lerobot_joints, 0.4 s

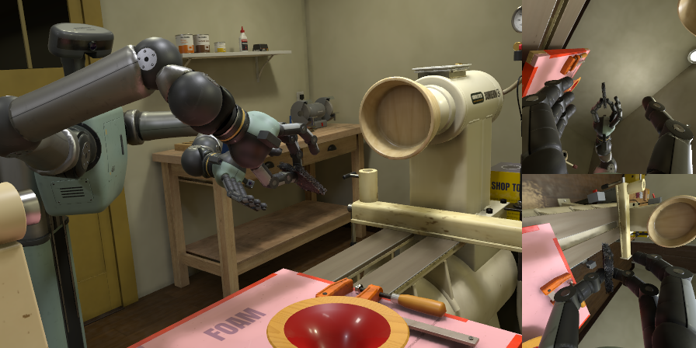R joints -11 105 24 74 -60 48 62, 576 -552 1160, 62 52 -59, 46 36 81, 3, tips 0 -12 145, 23 42 147, 0 9 146, -23 42 147. L joints 93 -5 -100 97 2 -54 -48, 533 -354 1108, 68 -73 -7, 45 34 82, 101, tips 0 60 145, 23 -59 147, 0 -59 147, -23 -59 147. Torso joints 661. Camera 498 -1399 1329, 3 98 -20, 100 -4 -7
{"right_j1.pos": -10.7, "right_j2.pos": 104.7, "right_j3.pos": 23.7, "right_j4.pos": 73.6, "right_j5.pos": -59.6, "right_j6.pos": 48.0, "right_j7.pos": 62.4, "right_grip.pos": 2, "right_thumb_x.pos": 0.0, "right_thumb_y.pos": -11.9, "right_thumb_z.pos": 145.4, "right_index_x.pos": 23.0, "right_index_y.pos": 41.8, "right_index_z.pos": 146.5, "right_middle_x.pos": 0.0, "right_middle_y.pos": 8.6, "right_middle_z.pos": 146.1, "right_ring_x.pos": -23.0, "right_ring_y.pos": 41.8, "right_ring_z.pos": 146.5, "left_j1.pos": 92.7, "left_j2.pos": -5.4, "left_j3.pos": -99.9, "left_j4.pos": 96.6, "left_j5.pos": 1.7, "left_j6.pos": -54.5, "left_j7.pos": -47.8, "left_grip.pos": 80, "left_thumb_x.pos": 0.0, "left_thumb_y.pos": 59.7, "left_thumb_z.pos": 144.9, "left_index_x.pos": 23.0, "left_index_y.pos": -58.7, "left_index_z.pos": 146.7, "left_middle_x.pos": 0.0, "left_middle_y.pos": -59.0, "left_middle_z.pos": 146.7, "left_ring_x.pos": -23.0, "left_ring_y.pos": -58.7, "left_ring_z.pos": 146.7, "t1.pos": 661.4}

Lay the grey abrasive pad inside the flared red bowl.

{"right_j1.pos": -7.4, "right_j2.pos": 103.8, "right_j3.pos": 22.6, "right_j4.pos": 69.4, "right_j5.pos": -61.0, "right_j6.pos": 30.7, "right_j7.pos": 74.8, "right_grip.pos": 0, "right_thumb_x.pos": 0.0, "right_thumb_y.pos": -9.6, "right_thumb_z.pos": 144.6, "right_index_x.pos": 23.0, "right_index_y.pos": 42.3, "right_index_z.pos": 146.5, "right_middle_x.pos": 0.0, "right_middle_y.pos": 4.4, "right_middle_z.pos": 144.4, "right_ring_x.pos": -23.0, "right_ring_y.pos": 42.3, "right_ring_z.pos": 146.5, "left_j1.pos": 92.7, "left_j2.pos": -4.9, "left_j3.pos": -100.0, "left_j4.pos": 97.7, "left_j5.pos": 1.9, "left_j6.pos": -55.0, "left_j7.pos": -47.8, "left_grip.pos": 100, "left_thumb_x.pos": 0.0, "left_thumb_y.pos": 72.9, "left_thumb_z.pos": 145.5, "left_index_x.pos": 23.0, "left_index_y.pos": -73.0, "left_index_z.pos": 146.8, "left_middle_x.pos": 0.0, "left_middle_y.pos": -74.4, "left_middle_z.pos": 146.8, "left_ring_x.pos": -23.0, "left_ring_y.pos": -73.0, "left_ring_z.pos": 146.8, "t1.pos": 661.4}
